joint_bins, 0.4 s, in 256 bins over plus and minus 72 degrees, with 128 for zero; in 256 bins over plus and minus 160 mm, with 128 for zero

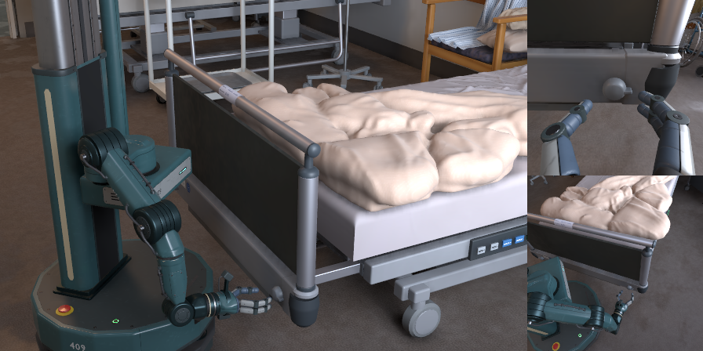R joints 90 -64 114 60 109 81 -87, 456 -94 340, 70 70 -13, 71 -70 6, 58, tips 0 -37 122, 10 36 123, -10 36 123. Torso joints 298. Camera 975 -1602 1391, -29 87 -41, 95 32 0

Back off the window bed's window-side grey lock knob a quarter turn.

113 143 148 100 128 137 134 166 128 128 128 128 128 128 128 128 128 128
